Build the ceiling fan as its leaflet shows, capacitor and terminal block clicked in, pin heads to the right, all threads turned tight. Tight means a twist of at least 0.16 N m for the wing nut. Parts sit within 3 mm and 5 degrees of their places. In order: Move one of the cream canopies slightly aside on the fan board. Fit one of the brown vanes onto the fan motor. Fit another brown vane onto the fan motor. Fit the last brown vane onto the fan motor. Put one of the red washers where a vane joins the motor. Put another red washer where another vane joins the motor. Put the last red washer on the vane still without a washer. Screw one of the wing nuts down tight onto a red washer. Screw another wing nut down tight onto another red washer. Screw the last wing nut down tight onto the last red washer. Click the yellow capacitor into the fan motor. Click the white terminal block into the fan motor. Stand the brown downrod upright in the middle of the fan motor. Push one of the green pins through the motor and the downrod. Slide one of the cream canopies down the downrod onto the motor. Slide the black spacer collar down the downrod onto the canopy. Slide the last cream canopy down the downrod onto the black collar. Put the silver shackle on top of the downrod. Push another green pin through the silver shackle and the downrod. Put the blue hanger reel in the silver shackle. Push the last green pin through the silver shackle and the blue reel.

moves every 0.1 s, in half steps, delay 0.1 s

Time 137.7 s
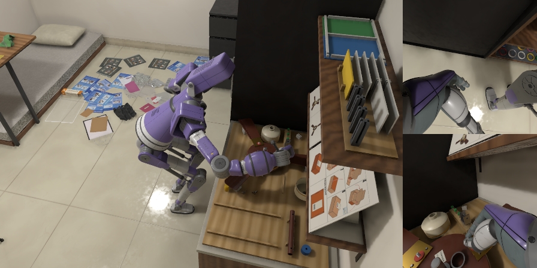C545 R599824539472576559591501541000t516540624i516553625m506545563r490543555e519804495 L481937688442561445435425486096t515512623i521394624m504394625r487393622e438840708

R500510500
hold
hold
hold
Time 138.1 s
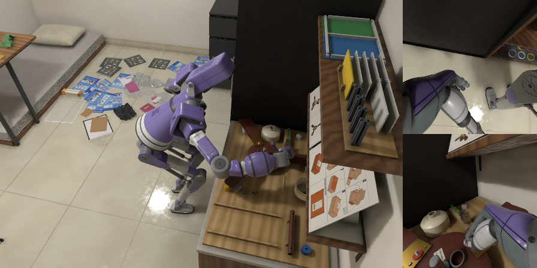C545 R599826539472576559591501541000t515539624i516553625m506545563r490543555e519804495 L481937688442561446435425486096t515512623i521394624m504394625r487393622e438840708

R500500500t502506498i501494498
Rt500502499i500498499
R498500499499500497500t500499500i500501500
R498500499495500497500t500499500i500501500
R500496500478500490500t500498500i500502500
R501496503459500483500t500497500i500502500
R498494504452500479500t500495500i499506500m500500502r500499502
